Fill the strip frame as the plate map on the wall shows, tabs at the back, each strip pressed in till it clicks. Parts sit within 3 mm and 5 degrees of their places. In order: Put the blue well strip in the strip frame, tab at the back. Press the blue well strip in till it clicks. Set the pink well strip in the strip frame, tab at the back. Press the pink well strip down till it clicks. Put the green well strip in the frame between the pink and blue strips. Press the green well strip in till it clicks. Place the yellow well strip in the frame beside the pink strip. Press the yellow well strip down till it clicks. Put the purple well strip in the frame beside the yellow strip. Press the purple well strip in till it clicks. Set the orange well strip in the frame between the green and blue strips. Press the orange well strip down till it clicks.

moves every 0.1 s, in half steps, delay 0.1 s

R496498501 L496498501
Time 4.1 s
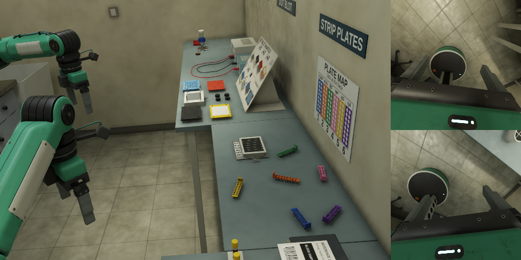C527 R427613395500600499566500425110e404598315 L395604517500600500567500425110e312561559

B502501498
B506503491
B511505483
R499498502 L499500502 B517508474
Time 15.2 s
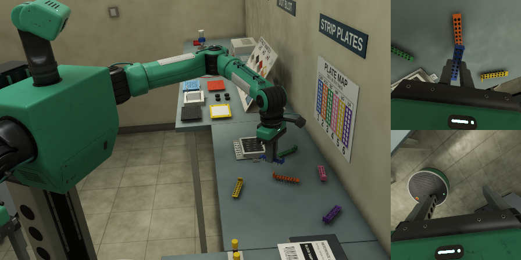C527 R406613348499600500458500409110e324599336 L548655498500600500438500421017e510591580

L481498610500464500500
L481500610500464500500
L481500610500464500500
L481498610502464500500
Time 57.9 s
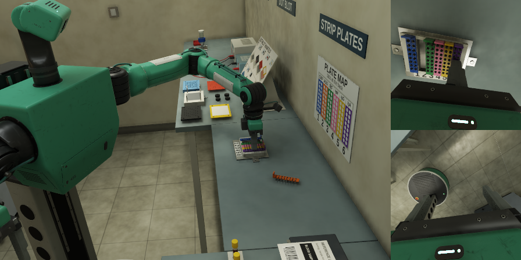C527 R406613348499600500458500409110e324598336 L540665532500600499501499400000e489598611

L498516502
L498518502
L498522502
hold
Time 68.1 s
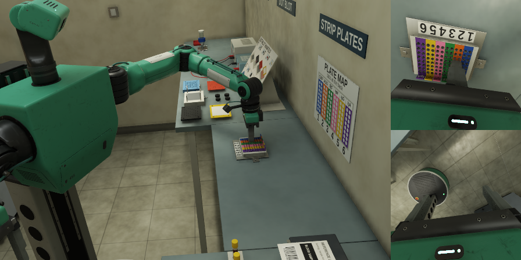C527 R406613348499600500458500409110e324598336 L540666550500600499499501600000e479597620

hold
hold
L500498502
L500470502500500500540
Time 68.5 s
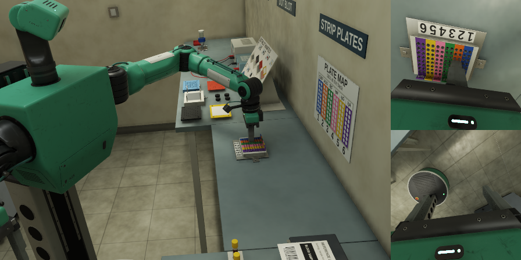C527 R406613348499600500458500409110e324598336 L540666550500600499500501600000e479597620

L500442502498498498540
L494430501500498500540
L496424499500500500540
L498428500500502500540
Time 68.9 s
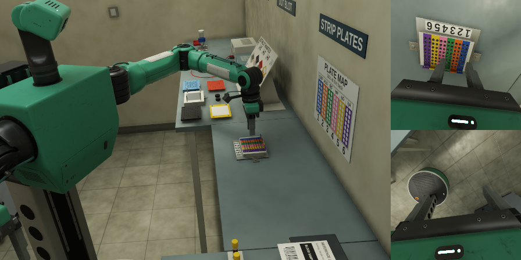C527 R406613348499600500458500409110e324598336 L540652550500600499499501600062e478595621

Re502498498 L500438500500500500540e502484498
L500448500500500500528
L500460500
L498474502
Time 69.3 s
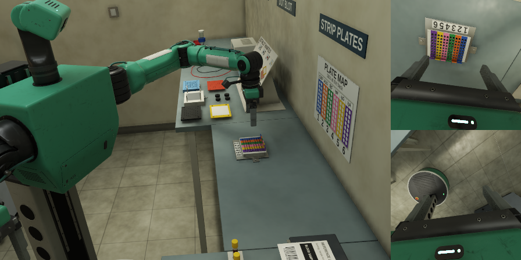C527 R406613348499600500458500409110e324598336 L540641550500600499499501600110e478593621

L498486502
hold
hold
hold
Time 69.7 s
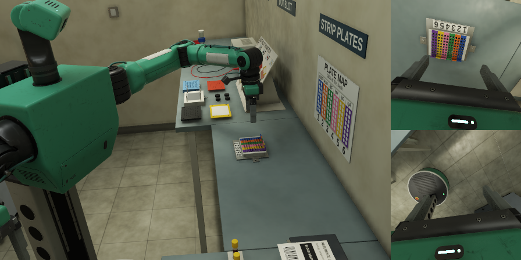C527 R406613348499600500458500409110e324598336 L540639551500600499500501600110e478593621

hold
hold
hold
hold
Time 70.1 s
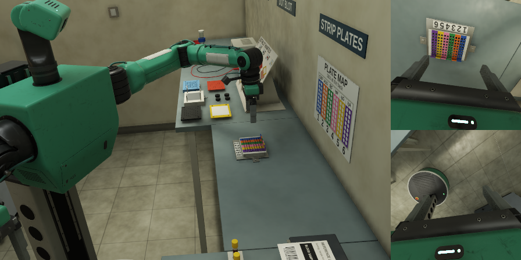C527 R406613348499600500458500409110e324598336 L540639551500600499500501600110e478593621

hold
hold
hold
hold
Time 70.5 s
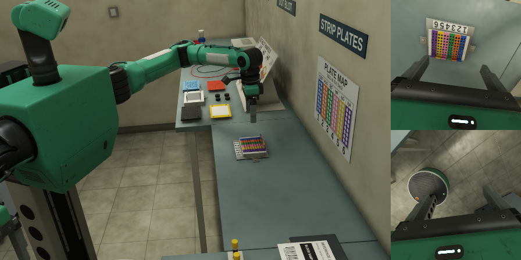C527 R406613348499600500458500409110e324598336 L540639551500600499500501600110e478593621

done
